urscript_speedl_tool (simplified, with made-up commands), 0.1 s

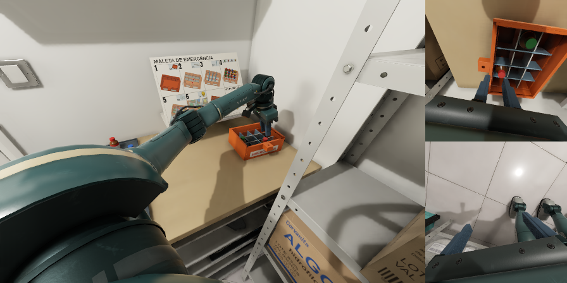R 114 836 -396, 0 100 -1, -89 0 46, 110. L 227 350 570, 27 96 10, -26 -2 96, 27. Base. Head 46 35. Camera 1314, 0 58 81, 100 0 0

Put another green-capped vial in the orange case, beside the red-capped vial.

right: speedl(in_tool([0.000, 0.000, 0.000, 0.00, 0.00, 0.00]), a=5)
right: rq_move(0)
left: speedl(in_tool([0.171, -0.211, -0.067, 0.30, -0.03, 1.03]), a=5)
left: rq_move(193)
set_base([0.000, 0.000, 0.00])
set_head([0.00, 0.00])
